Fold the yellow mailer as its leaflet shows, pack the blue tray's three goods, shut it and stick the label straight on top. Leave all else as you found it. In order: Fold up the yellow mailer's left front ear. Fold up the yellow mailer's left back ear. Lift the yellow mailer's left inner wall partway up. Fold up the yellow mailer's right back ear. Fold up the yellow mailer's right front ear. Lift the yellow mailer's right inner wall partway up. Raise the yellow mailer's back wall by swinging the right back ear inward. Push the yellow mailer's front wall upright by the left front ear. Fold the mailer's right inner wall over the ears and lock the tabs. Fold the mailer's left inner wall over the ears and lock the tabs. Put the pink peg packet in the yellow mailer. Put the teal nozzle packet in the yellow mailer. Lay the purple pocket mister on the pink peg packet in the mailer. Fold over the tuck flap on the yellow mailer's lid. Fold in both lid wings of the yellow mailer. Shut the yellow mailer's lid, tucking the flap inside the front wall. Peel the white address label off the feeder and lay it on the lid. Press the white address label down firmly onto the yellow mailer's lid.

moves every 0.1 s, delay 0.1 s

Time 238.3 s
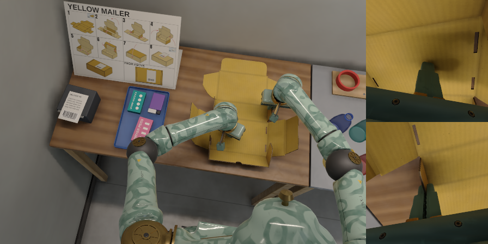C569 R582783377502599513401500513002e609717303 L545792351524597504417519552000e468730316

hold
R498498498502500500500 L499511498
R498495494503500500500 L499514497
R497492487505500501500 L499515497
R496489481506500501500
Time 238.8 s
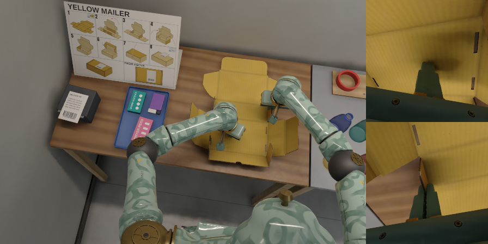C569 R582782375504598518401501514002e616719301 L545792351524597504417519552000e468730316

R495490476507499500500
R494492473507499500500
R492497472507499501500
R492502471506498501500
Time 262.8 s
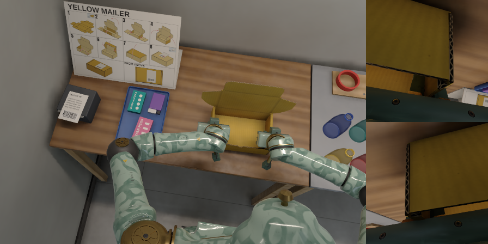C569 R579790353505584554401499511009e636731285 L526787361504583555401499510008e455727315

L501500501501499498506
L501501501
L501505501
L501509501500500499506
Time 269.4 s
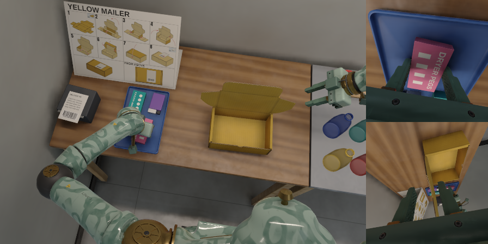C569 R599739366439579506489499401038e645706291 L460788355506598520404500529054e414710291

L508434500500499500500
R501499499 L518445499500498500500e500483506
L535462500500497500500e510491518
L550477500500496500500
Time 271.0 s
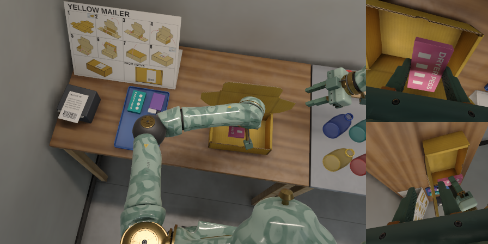C569 R600739366439579506489499401038e645706291 L553766352501598520401499512054e481710325

L537525502501499499500
L522536504
L509543505
L502544506
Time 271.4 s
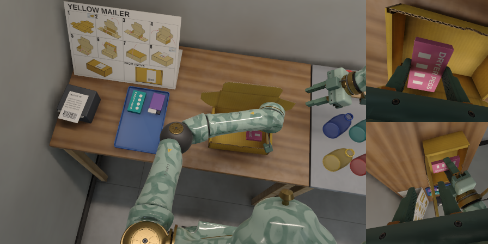C569 R600739366439579506489499401038e645706291 L565779353501598521401499511054e495717321

L498538505
L498530504500501499500
L498517502
hold
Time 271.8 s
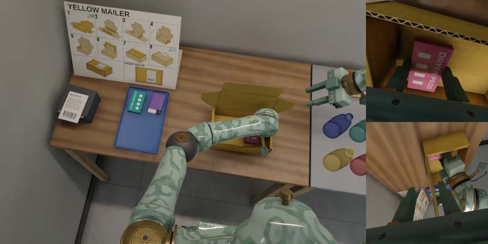C569 R600739366439579506489499401038e645706291 L565792354502598520401500512054e497723318

hold
L499501500
hold
L499501500500500500512
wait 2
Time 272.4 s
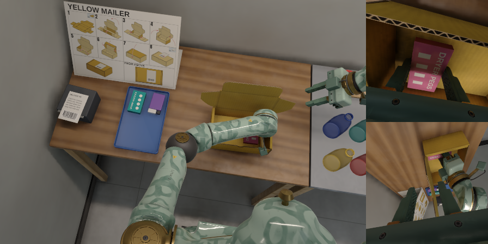C569 R600739366439579506489499401038e645706291 L565792354502598521401500512062e497723318

hold
L499484497
L499458493
L494443492
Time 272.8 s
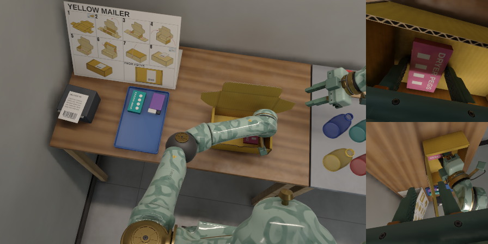C569 R600739366439579506489499401038e645706291 L564788354502598521401500512066e495720320

L485445492e476471516
L470459495500500500503
L453474499
L440485501499501501503
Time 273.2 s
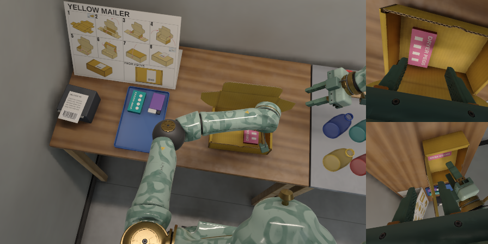C569 R600739366439579506489499401038e645706291 L556768351503598521401500512069e480711325

L433492502
L431495503499501500503
L430496503499501500500
L430497505
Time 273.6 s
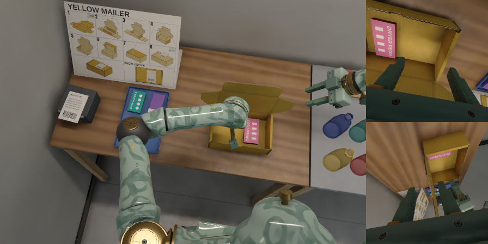C569 R600739366439579506489499401038e645706291 L529765353503598521401501513075e454709322

L431498509500502501500
L433500514500502501500
L434502519499502501500
L436503523499502501500
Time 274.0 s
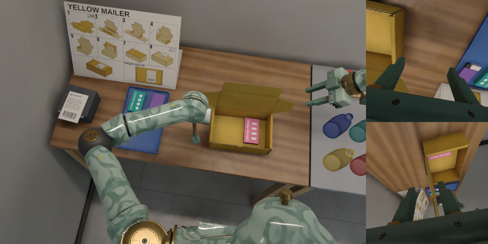C569 R600739366439579506489499401038e645706291 L501765358504598521401500516075e433707312

L437503525500502500500
L437504526500502500500
L436504527500502501500
L437504526500502501500
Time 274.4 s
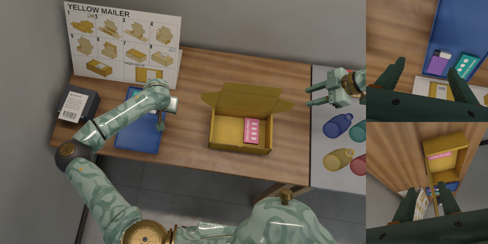C569 R600739366439579506489499401038e645706291 L475766369504598520402500519075e424706304

L438504526501502500500
L451503521501502500500
L474501510
hold
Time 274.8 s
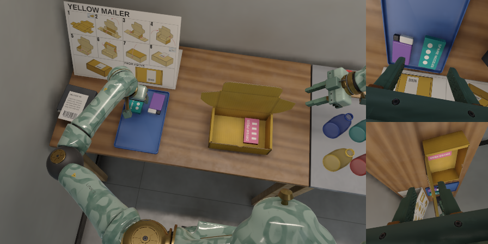C569 R599739366439579506489499401038e645706291 L452768379505598520402501522075e421706302

hold
hold
hold
L501500500
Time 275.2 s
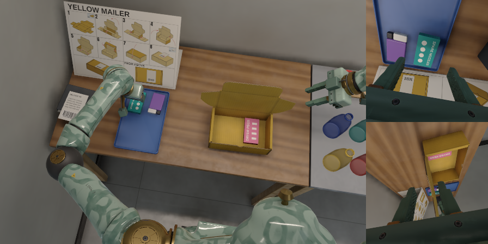C569 R599739366439579506489499401038e645706291 L452768379505598520402500522075e421706302

hold
L501499500
hold
hold
hold
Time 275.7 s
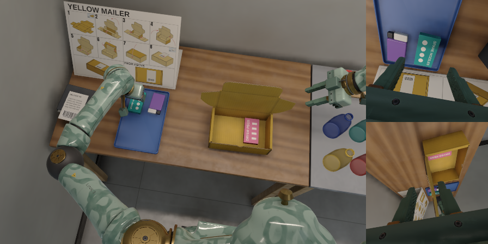C569 R600739366439579506489499401038e645706291 L452768380505598521402500522075e422706302

L502519508500500500497
L504538516
L505545516500501500500
L504540512500501501497
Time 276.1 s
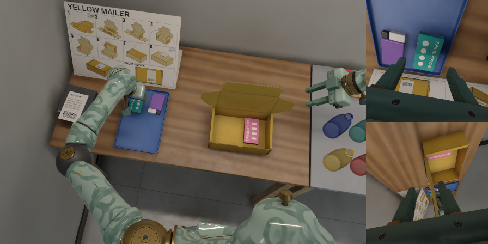C569 R600739366439579506489499401038e645706291 L454780385505598520402500522072e428712306

L502533506
L501527502501500500497
L500516500
hold
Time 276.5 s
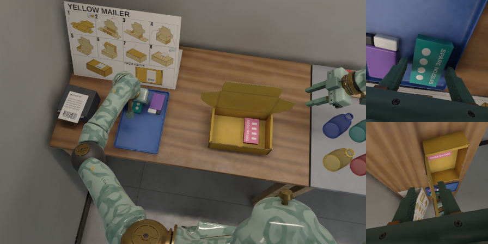C569 R600739366439579506489499401038e645706291 L454791386505598520403500523066e433717308

hold
L500499499500500500497
hold
L500499500500500500497
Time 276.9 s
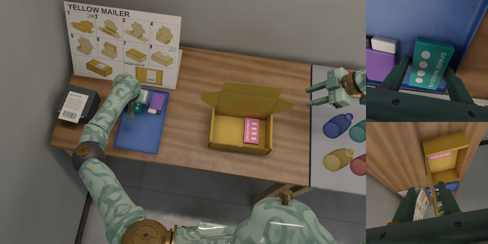C569 R600739366439579506489499401038e645706291 L454791386505598520403500523063e433718308

L500499500
L500499500500500500497
hold
L500499500500500500497
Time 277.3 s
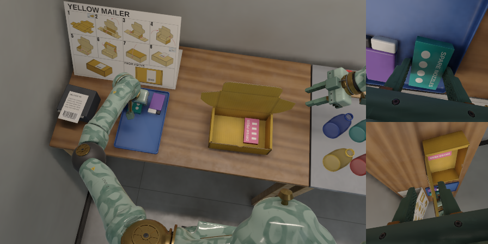C569 R600739366439579506489499401038e645706291 L454791386505598520403500523057e433718308

hold
L500500499500500500497
L500500499
L500500499500500500497
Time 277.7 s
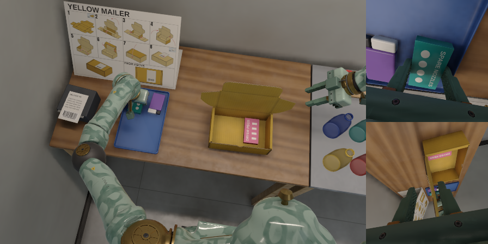C569 R600739366439579506489499401038e645706291 L454791386505598520403500523051e433718308

hold
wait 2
L500472500
L501445500
L506435497
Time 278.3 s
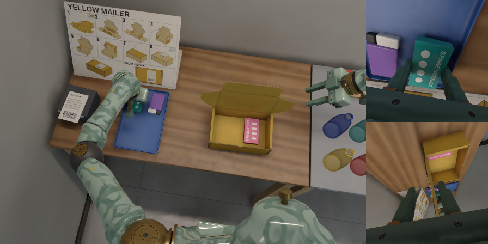C569 R599739366439579506489499401038e645706291 L454780386505598520403500523051e430713307

L514445491500499500500
L526461484500498500500
L538475477500498500500e494487499
L550488470500498500500
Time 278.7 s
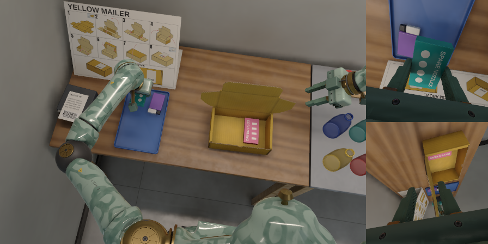C569 R599739366439579506489499401038e645706291 L464764380504598521402499521051e426706306

L557496466500497500500
L560500463499497499500
L560500464499497499500
L561500465500497499500
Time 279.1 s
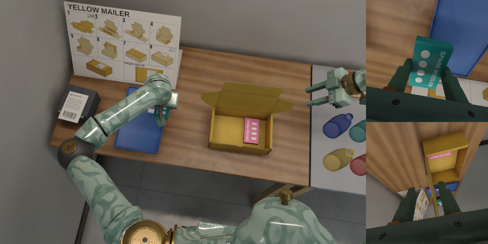C569 R600739366439579506489499401038e645706291 L487763366503598521401500516051e429706309

L562501468500497500500
L563502476
L565502485499498500500
L566503494
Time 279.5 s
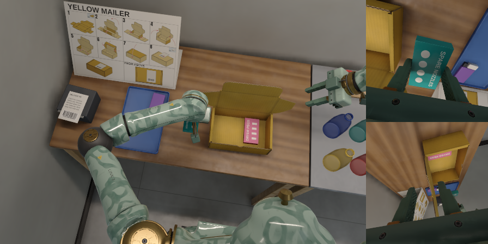C569 R600739366439579506489499401038e645706291 L513764355502598521401499513051e445708318

L565504501500499499500
L559509504
L549516505
L532528506
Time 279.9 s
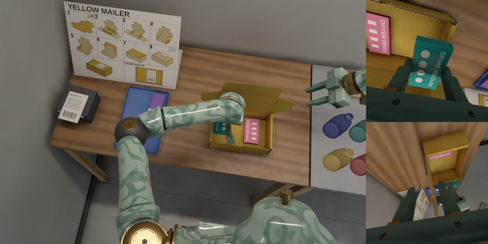C569 R600739366439579506489499401038e645706291 L538768356502598520401499512051e467711324

L518537506
L507542506
L502542506
L499536504501500500500
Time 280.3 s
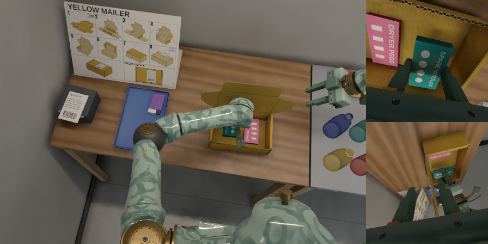C569 R600739366439579506489499401038e645706291 L543784359502598520401500511051e475720322

L498528503
L498515502
hold
L499501500
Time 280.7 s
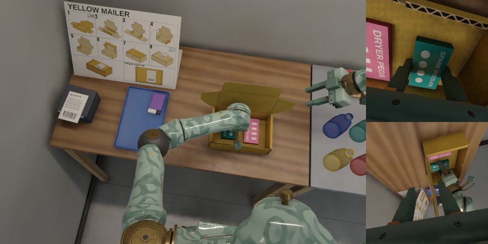C569 R600739366439579506489499401038e645706291 L543791360502598521401500511051e477724320

hold
L499501499500500500512
hold
hold
L500499500
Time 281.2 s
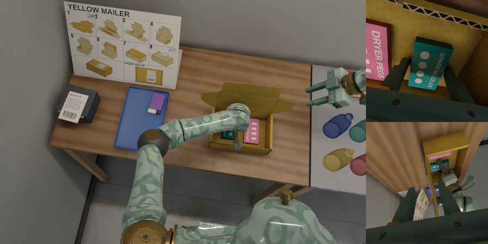C569 R600739366439579506489499401038e645706291 L543792359502598521401500511063e476724320

L500494499
L500471496
L497447492
L488441491
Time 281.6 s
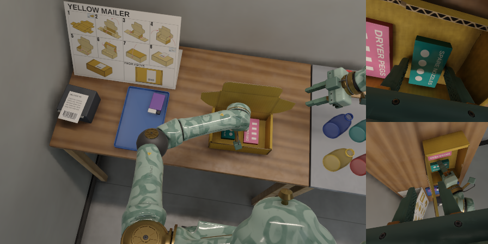C569 R600739366439579506489499401038e645706291 L543784358502598521401500511063e474719322

L476450491500501500506
L459466493
L444479495499502500503
L435489498499502500500
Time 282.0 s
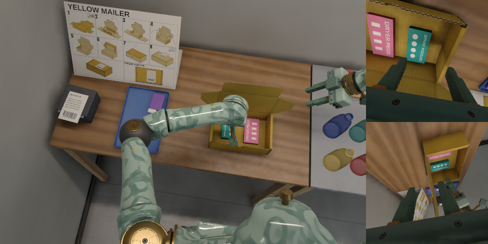C569 R600739366439579506489499401038e645706291 L531766355503598522401500513072e456711322

L432494502499503500500
L432499509499503501500
L433502517499504501500
L435504523499504501500
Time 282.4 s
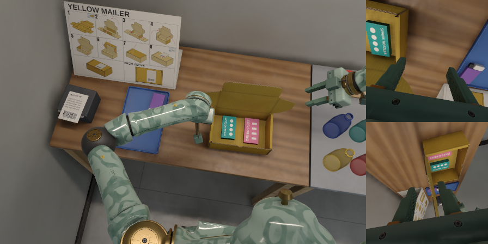C569 R600739366439579506489499401038e645706291 L506764357504598521401500517072e439709315

L436505528500504500500
L436506530500504500500
L440506528500503501500
L462504518500502501500
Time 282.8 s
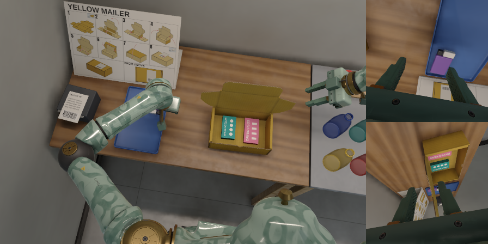C569 R600739366439579506489499401038e645706291 L477767370505598520403501523072e425708305

L486501506
hold
hold
hold
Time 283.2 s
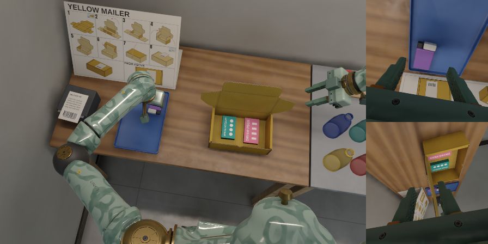C569 R600739366439579506489499401038e645706291 L470768373505598520403500524072e425708305

hold
L503518510500500500497
L504537519
L504545520501500500497
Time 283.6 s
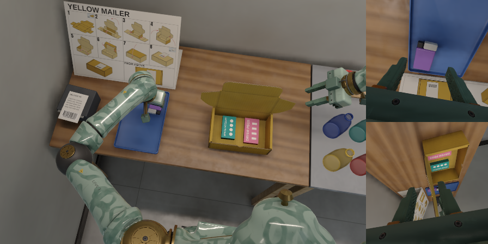C569 R600738365439579506489499401038e645706291 L471775377505598519403500524069e429712307

L503540516
L502534509501500500497
L501527503
L500516501
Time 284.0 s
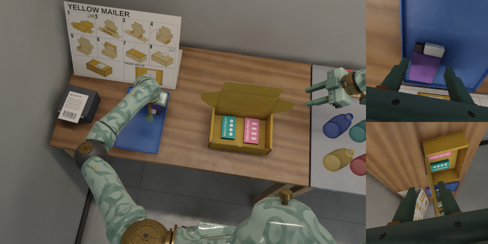C569 R600739366439579506489499401038e645706291 L472789382505598520403500524063e436719309

L500506500
hold
L500499499500500500497
hold
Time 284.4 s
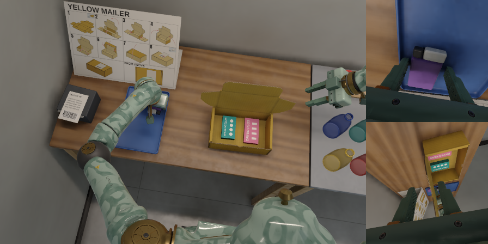C569 R600739366439579506489499401038e645706291 L472791382505598520403500524060e436719309

L500499500500500500497
hold
L500499499500500500497
hold
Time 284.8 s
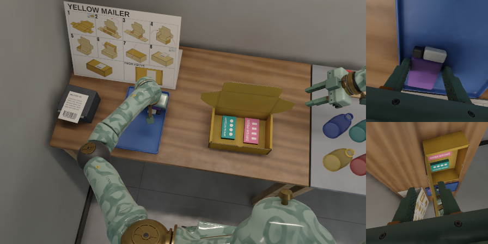C569 R600739366439579506489499401038e645706291 L472791382505598520403500524054e436719309

L500500499500500500497
hold
L500499500500500500497
L500499500
